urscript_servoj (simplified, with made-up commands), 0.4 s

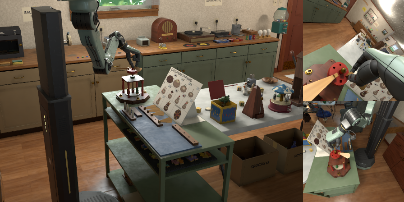R joints -50 31 85 -36 -92 39, 587 413 1070, 7 -15 -99, 100 -2 8, 0, tips 20 44 149, 22 69 150, 8 54 76, -13 52 68. Torso joints 786. Base. Camera -529 -1707 1772, 47 79 -38, 86 -51 1
servoj([-0.8642, 0.5419, 1.4912, -0.6265, -1.6075, 0.6822])
rq_move(255)
set_thumb([0.020, 0.044, 0.149])
set_index([0.022, 0.069, 0.150])
set_middle([0.008, 0.054, 0.076])
set_ring([-0.013, 0.052, 0.068])
set_torso([0.786])
set_base([0.000, 0.000, 0.0000])

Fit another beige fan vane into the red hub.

servoj([-0.8703, 0.5448, 1.4731, -0.6396, -1.6065, 0.6771])
set_thumb([0.023, 0.059, 0.143])
set_index([0.024, 0.053, 0.144])
set_ring([-0.013, 0.051, 0.068])
